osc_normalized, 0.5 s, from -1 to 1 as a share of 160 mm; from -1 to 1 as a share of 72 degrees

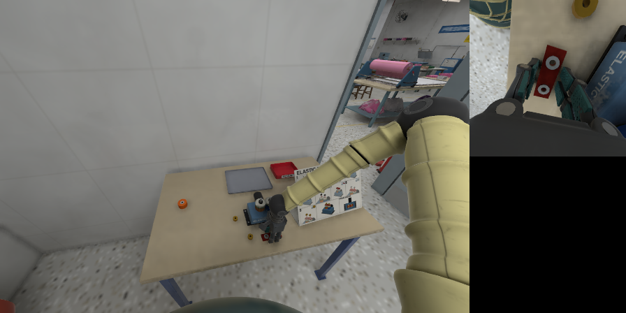R 531 -201 20, 0 0 -100, 99 15 0, 42. Camera 138 -4 784, 81 -3 -59, -4 -100 0

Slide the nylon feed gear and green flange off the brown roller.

[0.006, -0.001, 0.261, 0.000, 0.000, 0.000, -0.21]
